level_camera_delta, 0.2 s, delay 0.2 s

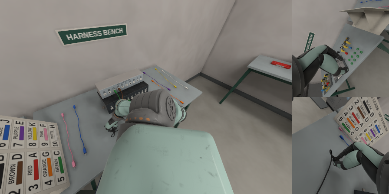R -188 585 279, -3 100 6, -88 1 -47, 1, tips 13 29 105, 15 48 106, 5 37 53. L -529 290 -345, -19 97 -16, 63 0 -78, 15, tips 13 -20 104, 13 -59 105, 5 -36 62. Base. Head -83 45. Camera 642, 2 71 70, 100 -3 0

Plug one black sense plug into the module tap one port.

R486483612507485505499t502514495i502484494m500500500 L501500501500500500501t500501501i500500500m500499500 B500500500 E500500
